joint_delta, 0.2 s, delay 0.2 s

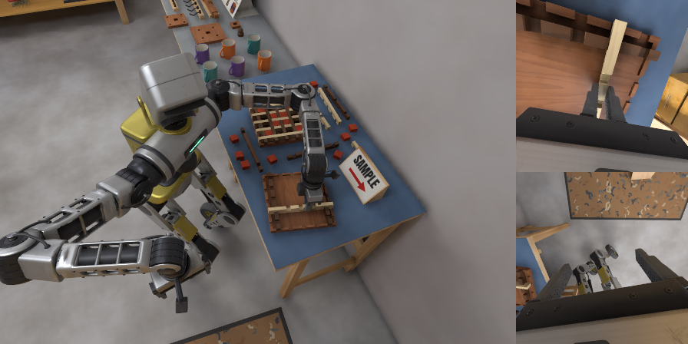R joints 2 115 14 121 -60 90 -117, 314 -345 192, 0 0 -100, -50 -86 0, 110. L joints 90 33 -91 94 -92 79 97, 488 97 43, 10 -13 -99, 58 -80 16, 13. Torso joints 345. Base. Camera 548 -437 983, -25 50 -83, 87 49 3

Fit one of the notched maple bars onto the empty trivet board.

L506474490472511535498487 B500500500
